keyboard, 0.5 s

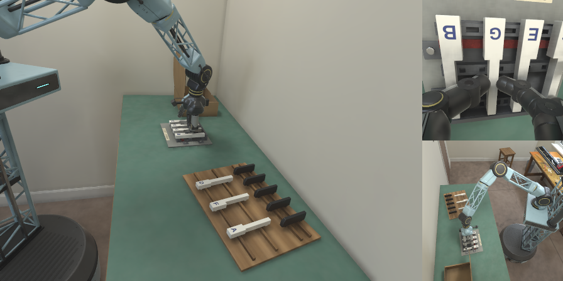R -46 508 1062, -7 98 18, -30 -19 93, 6, tips 0 -15 175, 30 106 172, 0 15 177, -30 96 176. Base. Camera 555, 5 47 88, 100 -10 0

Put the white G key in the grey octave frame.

> r13 s1 z2 thumb 0 -18 7 middle 0 29 13
